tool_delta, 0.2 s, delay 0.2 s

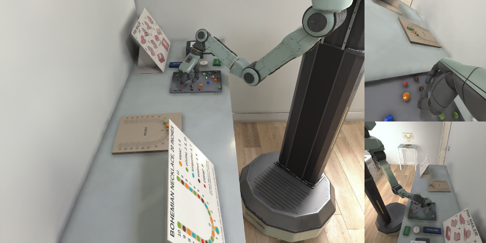R -20 834 1285, 0 100 0, -79 0 -62, 12, tips 22 34 129, 23 78 131, 8 52 90, -13 49 80. Base. Camera 859, -5 65 76, 100 8 0

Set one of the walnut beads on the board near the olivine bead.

R500500517500499500492t500505499i501493500m500500500r500500500 B500500500
